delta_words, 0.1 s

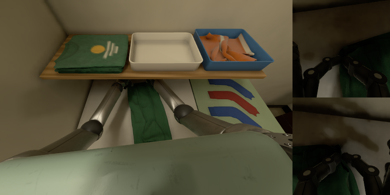R 50 733 609, 5 90 43, 98 -12 15, 0, tips 0 -9 145, 23 85 142, 0 8 148, -23 88 141. L -161 726 569, -2 87 49, 98 11 -15, 0, tips 0 11 144, 23 -84 143, 0 -6 146, -23 -86 142. Base. Head -6 59. Camera 1510, 0 86 51, 100 0 0

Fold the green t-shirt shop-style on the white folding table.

R right 5 up 13 near 4 tipaway 2 tipleft 1t500532478i500495503m500453461r500497501 L right 3 up 10 near 6 tipaway 1 ccw 1 tipright 1t500469481i500495496m500544463r500499500 B500500500
